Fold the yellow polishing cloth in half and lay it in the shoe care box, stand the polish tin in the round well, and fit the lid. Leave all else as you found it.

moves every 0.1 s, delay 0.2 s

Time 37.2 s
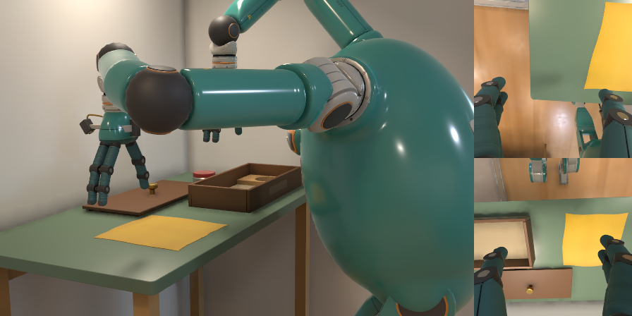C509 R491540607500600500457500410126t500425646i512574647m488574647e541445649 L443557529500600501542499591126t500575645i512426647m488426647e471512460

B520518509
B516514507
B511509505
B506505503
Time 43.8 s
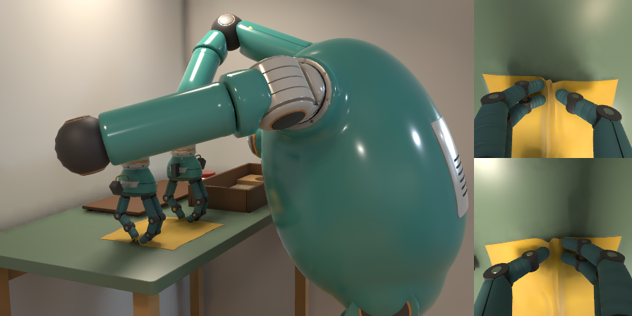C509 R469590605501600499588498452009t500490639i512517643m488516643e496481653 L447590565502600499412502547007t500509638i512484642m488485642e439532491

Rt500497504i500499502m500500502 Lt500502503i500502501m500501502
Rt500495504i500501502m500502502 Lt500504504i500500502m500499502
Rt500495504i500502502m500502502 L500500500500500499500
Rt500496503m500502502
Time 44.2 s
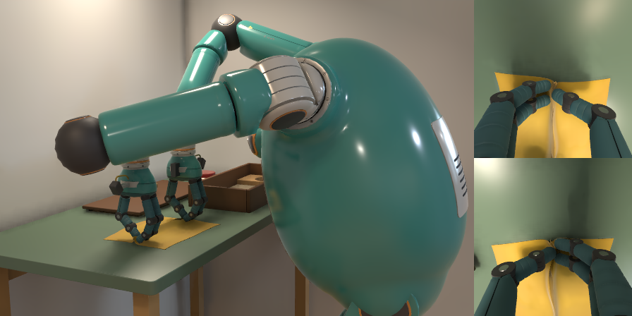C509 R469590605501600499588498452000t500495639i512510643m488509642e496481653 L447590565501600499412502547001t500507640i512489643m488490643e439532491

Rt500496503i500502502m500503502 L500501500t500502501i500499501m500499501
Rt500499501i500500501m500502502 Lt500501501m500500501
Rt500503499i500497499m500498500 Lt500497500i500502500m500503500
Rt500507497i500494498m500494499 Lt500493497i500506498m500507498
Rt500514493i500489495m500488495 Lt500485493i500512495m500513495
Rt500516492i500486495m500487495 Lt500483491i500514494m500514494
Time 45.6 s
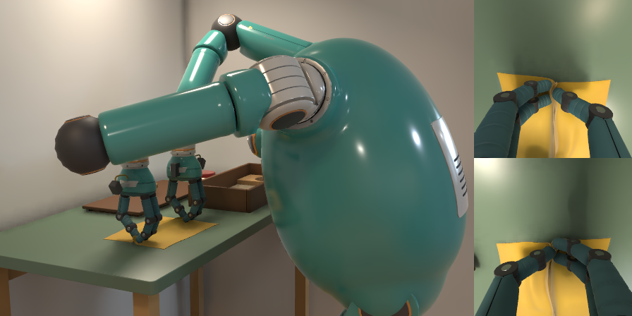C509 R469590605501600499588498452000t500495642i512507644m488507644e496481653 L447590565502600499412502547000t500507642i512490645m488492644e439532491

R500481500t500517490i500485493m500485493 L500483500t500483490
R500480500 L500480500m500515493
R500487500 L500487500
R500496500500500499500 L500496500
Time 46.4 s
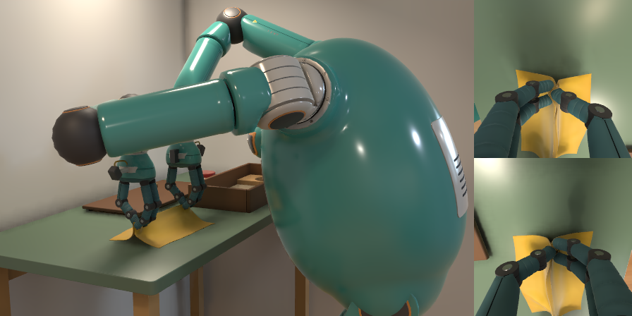C509 R469582605502600499588498452000t500495642i512508644m488507644e499476654 L447582565502600499412502547000t500506642i512493644m488493644e438528491

R502482509 L502482509
R503470515e521481514 L503471515
R504462520 L504462520
R505458525 L505458525e494471529
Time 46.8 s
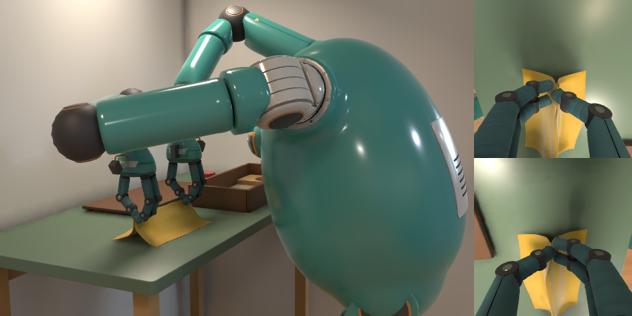C509 R469578607502600499588498452000t500495642i512508644m488507644e502474656 L447578567502600499412502547000t500506642i512493644m488493644e438526493

R507462530 L506461529e494468533
R508467537500500501500 L507466536500500502500e498473539
R509475543501500503500 L509474543501500503500e502475543
R510487548503499505500 L511486548503499505500e505476543
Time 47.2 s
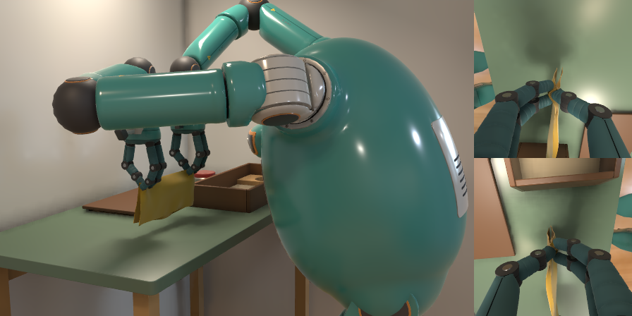C509 R471561617502600499588498452000t500495642i512508644m488507644e515467666 L450561577503600499412503548000t500506642i512493644m488493644e435515505

R511495550504499507500 L511495549504499507500e508484543
R511498551505499507500 L511498550505499508500
R511499550504499506500e542509520 L512499551504499507500
R511501550504500506500 L512501551504500506500
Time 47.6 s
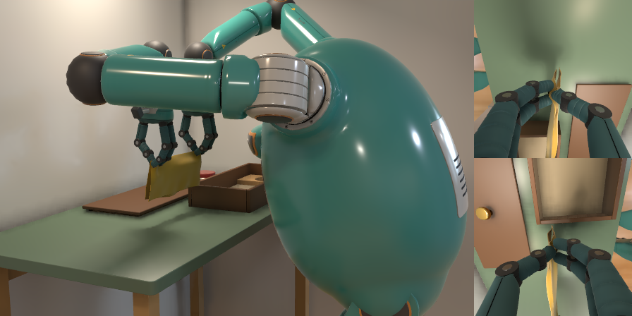C509 R475554638494600502588506453000t500495642i512508644m488507644e534467678 L454554597495600502412495547000t500506642i512493644m488493644e437506524

R510500550504500506500e543521519 L512500551504500506500
R511501550504499506500 L512501550504499507500
R511500551504499506500 L511500551504499507500
R510499551503499506500 L511499551504500506500
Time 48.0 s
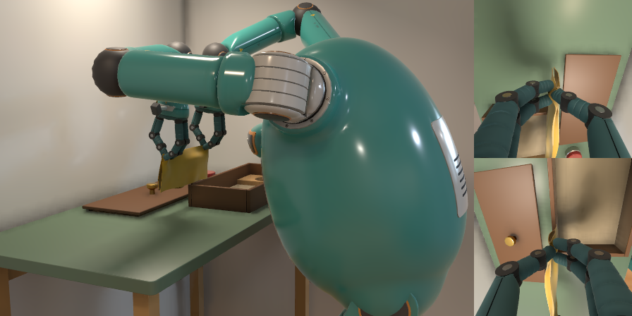C509 R480554660485599507587517454000t500495642i512508644m488507644e552473686 L459554619486599507412484546000t500506642i512493644m488493644e445504544

R510500550503499506500 L512500550504500506500
R510500548504500506500 L511500548504499506500
R509500545504500506500 L510500545504499506500
R507500535503500505500 L508500535503500505500
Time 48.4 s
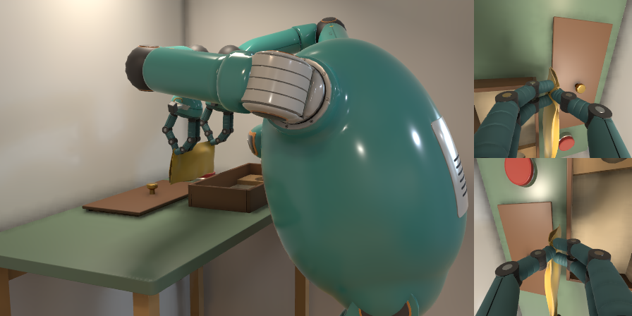C509 R484554682476596511586526457000t500495642i512508644m488507644e570482690 L463554641477597512414474544000t500506642i512493644m488493644e458502562

R505500524502500503500 L506500524502500503500
R502499512 L502499512502500502500
R500500503
L499500500
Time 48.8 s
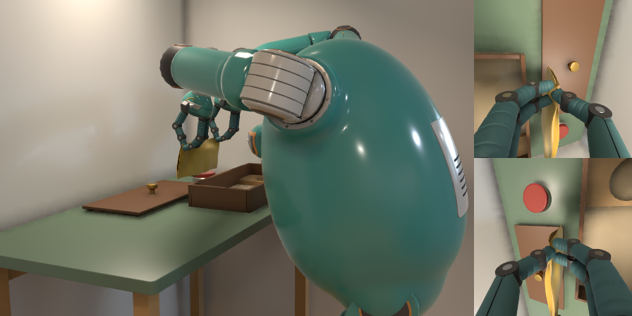C509 R488554698470594515584534458000t500495642i512508644m488507644e579487690 L467554657470594515415467542000t500506642i512493644m488493644e473502574

hold
hold
hold
hold
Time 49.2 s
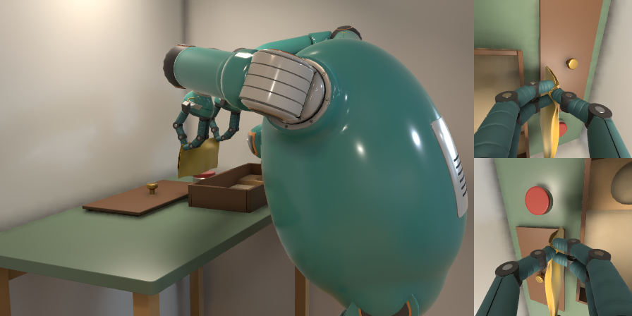C509 R488554698469594515584534458000t500495642i512508644m488507644e579487690 L467554658469594516416465541000t500506642i512493644m488493644e473502575

hold
hold
hold
hold
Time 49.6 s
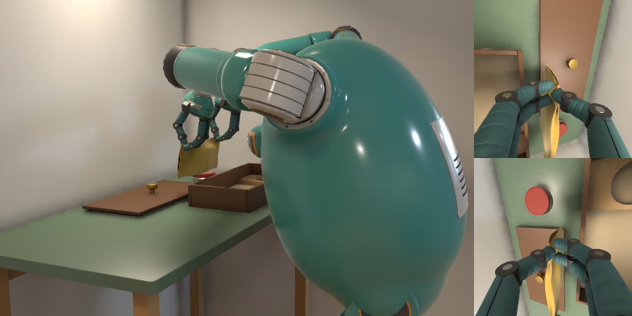C509 R488554698469594516584534458000t500495642i512508644m488507644e579487690 L467554658469594516416465541000t500506642i512493644m488493644e473502575

R502510499500500501500 L502510499
R506520498 L506520497
R512528495499500499500 L512528494499500498500
R517531492498500497500 L517530492498500497500
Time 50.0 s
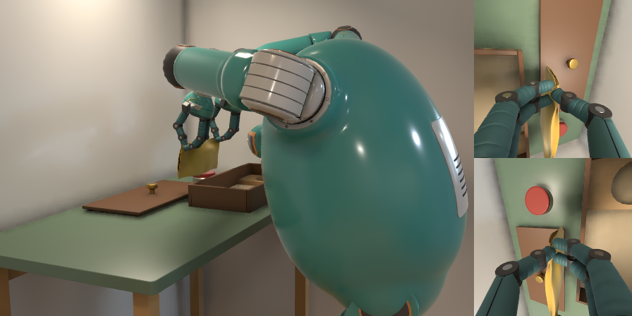C509 R488555698469594516584535458000t500495642i512508644m488507644e579487690 L467555658469594516416465541000t500506642i512493644m488493644e473503574

R521529489497500494500 L522529489497500495500
R524525488496500493500 L525525488496500493500
R526523487496500492500 L525524487496500491500
R526523487496500492500 L526524487496500491500
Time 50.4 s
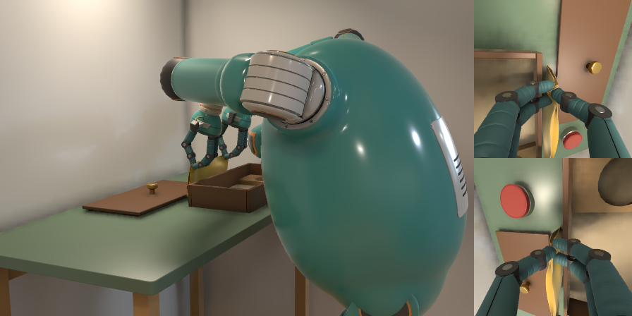C509 R495568695473595513585530457000t500495642i512508644m488507644e581489690 L474568654473595513414470542000t500506642i512493644m488493644e471509574

R525522487496500491500 L525522487496500492500
R523519488496500491500 L523519488495500492500
R520514490496500493500 L521514489496500493500
R519509491497500495500 L519509491497500494500
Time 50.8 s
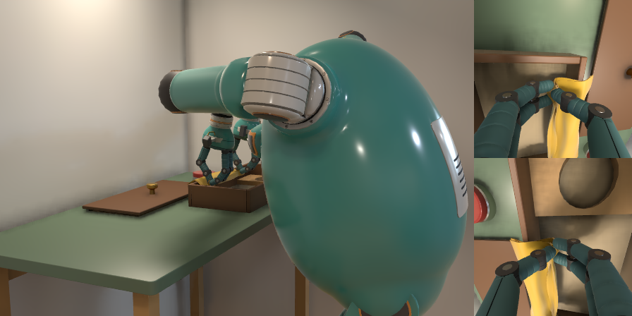C509 R506578689485599508588517456000t500495642i512508644m488507644e583490690 L486578649485599508412483544000t500506642i512493644m488493644e471516573

R519505491498500496500 L518505491498500495500
R518502490498500496500 L519502490498500495500i500514493
R518500491498500495500 L518500491498500496500
R515500492498500495500 L515500492498500496500
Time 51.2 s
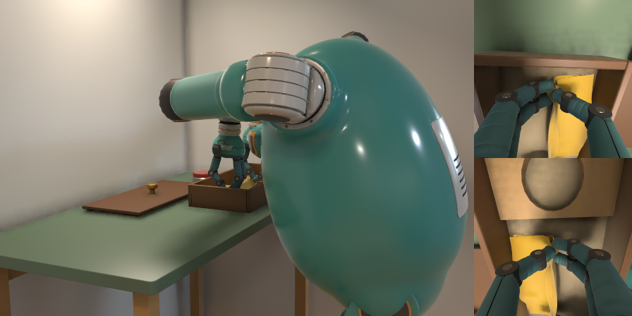C509 R515582685493600503589507456000t500495642i512508644m488507644e585491690 L495582644495600503411494544000t500506642i512493644m488493644e471520573

R509500496 L509500496498500497500
R503500498499500499500
L500500500
hold
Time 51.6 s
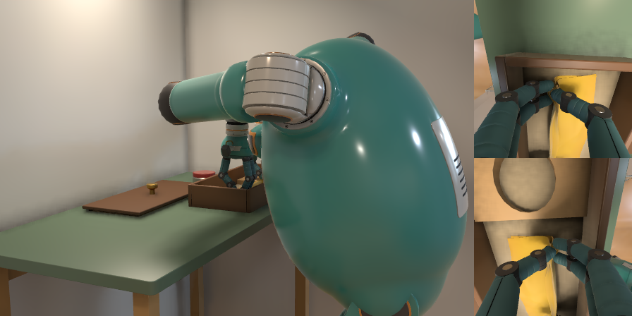C509 R521582682499600501589501455000t500495642i512508644m488507644e589492689 L501582641500600500410500544000t500506642i512493644m488493644e470521572

Li500514494m500514494
R499498501t500509495i500492496m500492496 L499498501t500490495i500507497m500508497
R497496502t500494501i500504500m500505500 L498496502t500505501i500495501m500495501
R497495502t500483503i500513502m500514502 L497495502t500516503i500486502m500486502
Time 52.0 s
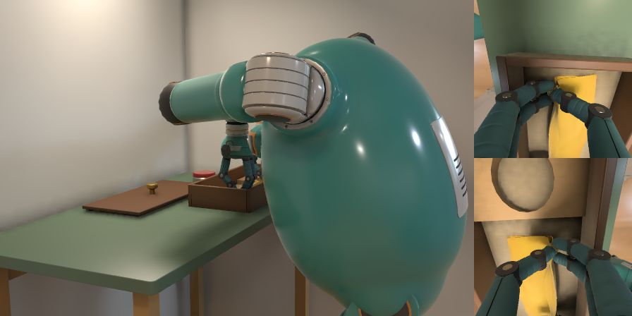C509 R521582682499600500589501455000t500495642i512508644m488507644e588492689 L501582641500600500410500544000t500506642i512493644m488493644e471521572

R497495502t500481503i500515502m500515502 L497495501t500518503i500484502m500485502
R498497501t500485503m500512502
Rt500494501i500506501m500505501 Lt500506501i500494501
Li500499500m500498500
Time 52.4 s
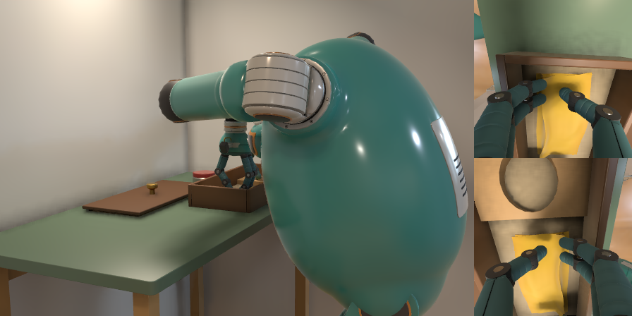C509 R520580682499600500589501455017t500483644i512516646m488517646e588492689 L500581642500600500410500544017t500517644i512483646m488483646e471520573

hold
R500499500 L500499500
R500491500 L500491500
R500481500t500496500i500504500m500504500 L500481500t500505500i500495500m500495500
R499469501t500487500i500513500m500513500 L499469500t500513500i500487500m500487500
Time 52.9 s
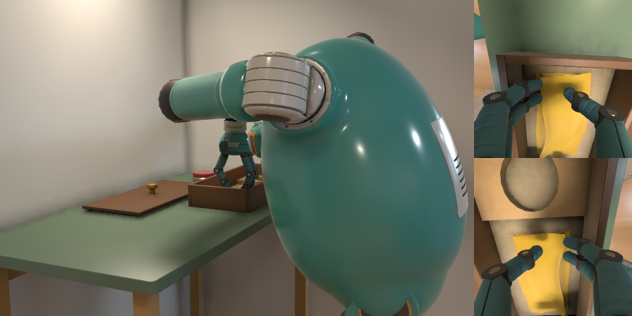C509 R520580683499600500589501455028t500477645i512522647m488522647e588492689 L500580642500600500410500544029t500524645i512478646m488478646e471520573

R496464504t500479500i500520500m500521500 L498463496t500515500i500485500m500485500
R484471515t500474500i500526500m500526500 L490467484i500488500
R472483526t500479500i500522500m500522500 L481476470
R464493533 L475485461
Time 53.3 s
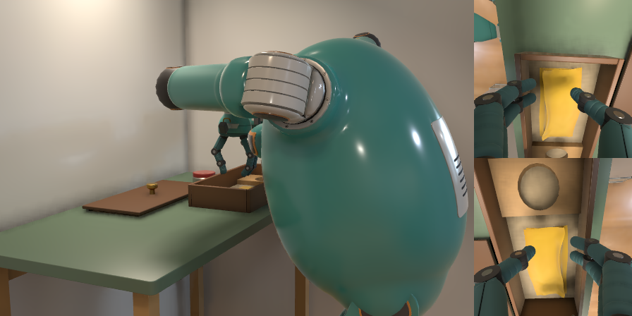C509 R519566684499600500589501455057t500462646i512536647m488536647e592492687 L499566640500600500410500544052t500536645i512466647m488466647e469513572

R462499535 L474490457e465503464
R463501535 L475492456
R464501536t500499500 L475492457
R463501536 L475492457
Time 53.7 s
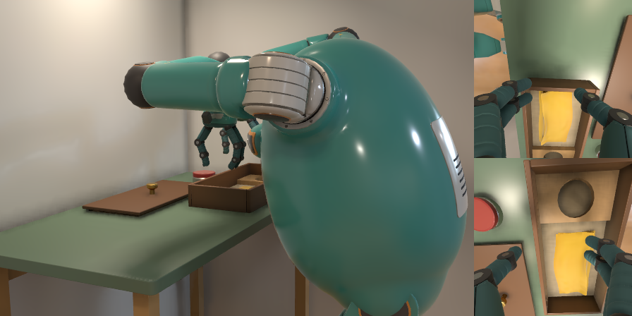C509 R503564698500600500589500455091t500446646i512553647m488553647e578488691 L489560623500600501410500544060t500539645i512462646m488462646e455511559

R462501536501500500500e454497500 L474492457e476491457
R464503535e453500498 L474492457e478484455
R466505532e455506497 L474492457e482487454
R473516527e461513497 L475492457
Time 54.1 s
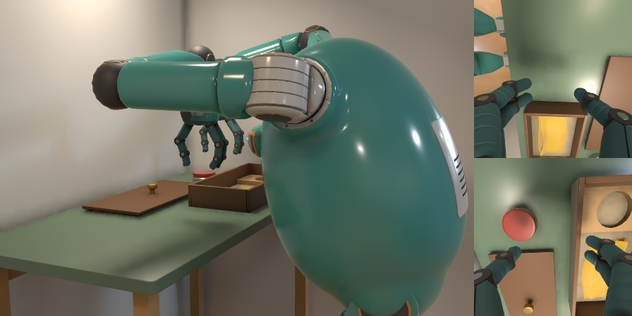C509 R487564713500600499590499456091t500445646i512554647m488554647e558486692 L477556605500600501410499544060t500539645i512462646m488462646e443510541

R480524520 L475491458
R490527512 L476493459
R496520505 L478492463
R499511502 L483494471
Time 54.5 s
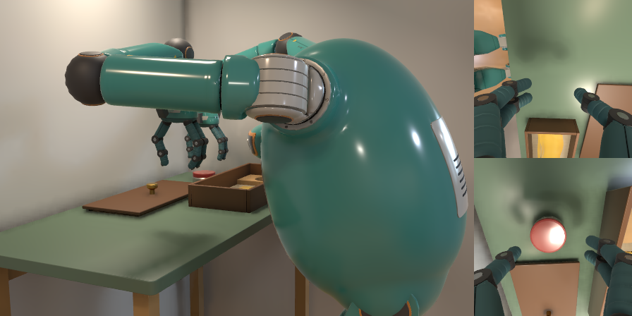C509 R477572723501600499590499455092t500445646i512554647m488554647e541491691 L467553586500600501410500544060t500539645i512462646m488462646e436506520

R500504500 L488496480
L494498490
hold
hold
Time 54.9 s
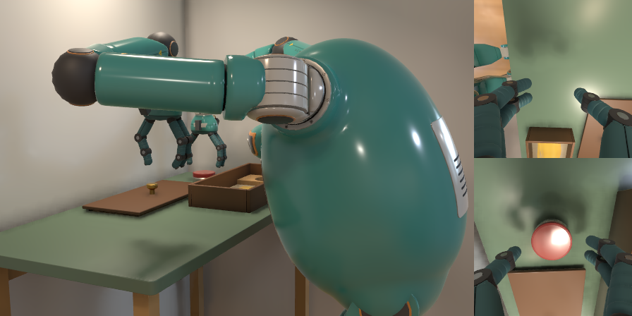C509 R476576724500600500589500455092t500445646i512554647m488554647e538494691 L460550575500600501410499544060t500539645i512462646m488462646e435505505

hold
R500506500t500502500m500499500
R500512500t500508500i500495500m500495500
R499517500t500502500i500499500m500499500
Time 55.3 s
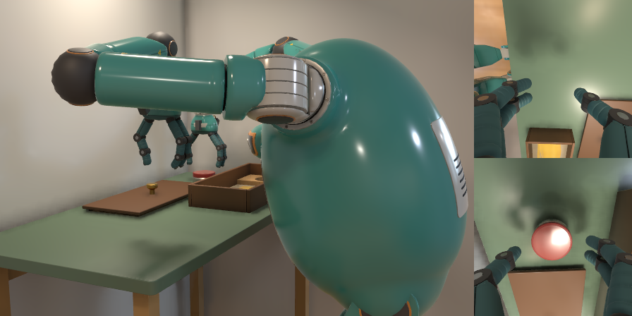C509 R476576724500600500589500455092t500445646i512554647m488554647e538494691 L460550574500600501410500544060t500539645i512462646m488462646e435505504

R499518501t500508500i500494500m500494500
R499516501t500498500i500499500m500500499
R500513500501500501500t500502500i500496500m500496500
R500507500t500496500i500501500m500502500
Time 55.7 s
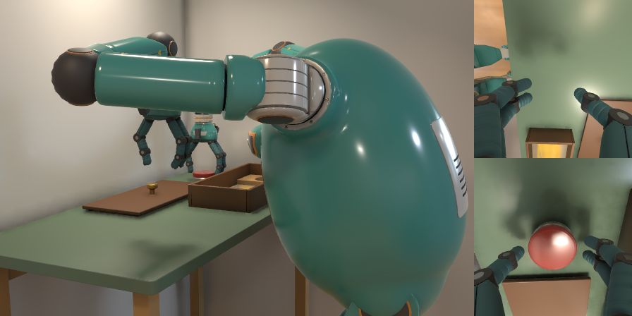C509 R476583724500600500589500455082t500451646i512550647m488550647e537497691 L460550574500600500410500544060t500539645i512462646m488462646e435505504

R501502500500500500500
R500500500
hold
Rt500505500i500497500m500496500
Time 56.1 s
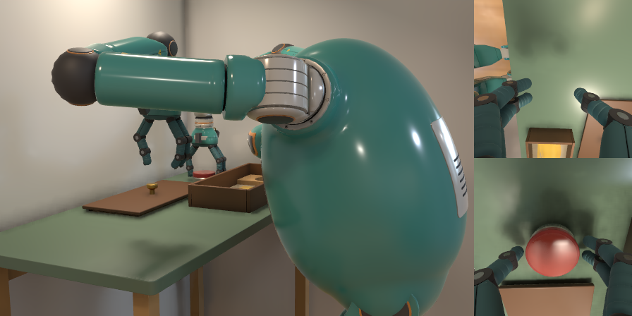C509 R476586724499600501590501455085t500449646i512550647m488550647e536499691 L460550574500600500410500544060t500539645i512462646m488462646e435505504

Rt500506500i500496500
Rm500495500
Ri500496500m500495500
Ri500496500m500495500
Ri500496500m500495500
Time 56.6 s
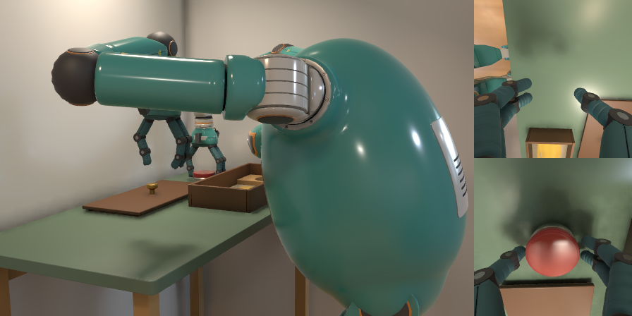C509 R476586724500600501590501455077t500453646i512547647m488547647e536499691 L460550574500600500410500544060t500539645i512462646m488462646e435505504

Rt500502500i500495500m500495500
Rt500503500i500495500m500495500
Rt500503500i500495500m500495500
Rt500499500i500495500m500499500
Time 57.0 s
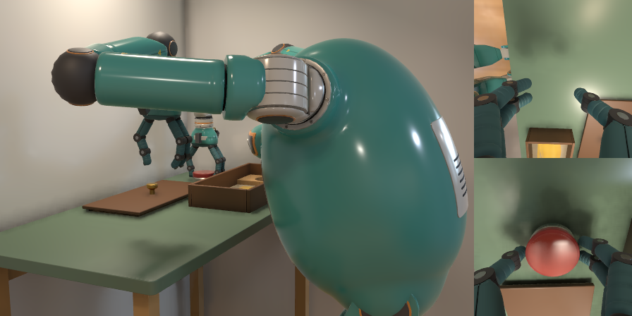C509 R476586724499600501590501455071t500454646i512543647m488542647e536499691 L460550574500600500410500544060t500539645i512462646m488462646e435505504

Rt500499500i500495500
Rt500501500i500500499
Rt500510499i500495499m500493499
Rt500520497i500489498m500487498
R500499500t500525496i500483497m500482497
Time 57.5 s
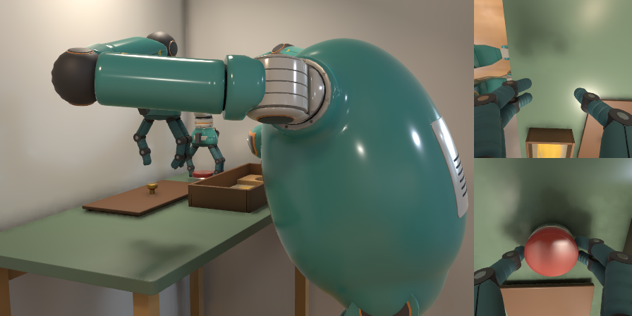C509 R476586724499600501590501455068t500454646i512539647m488540647e536499691 L460550574500600500410500544060t500539645i512462646m488462646e435505504

R500492500t500523496i500483497
R500483500t500523496i500480497m500480497
R500471500
R502462499t500523496i500481497
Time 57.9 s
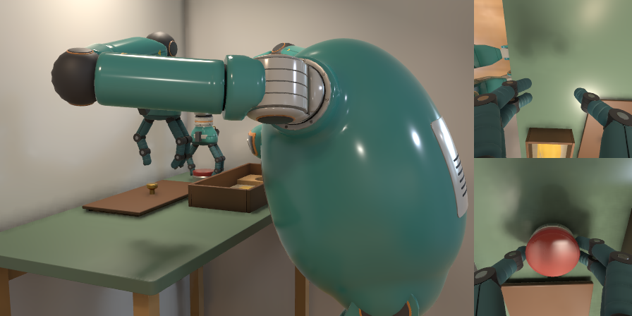C509 R476584724499600501590501455064t500458645i512538646m488539647e537498691 L460550574500600500410500544060t500539645i512462646m488462646e435505504

R512459495
R524463491e533476502
R537477486 L500500500
R546491482
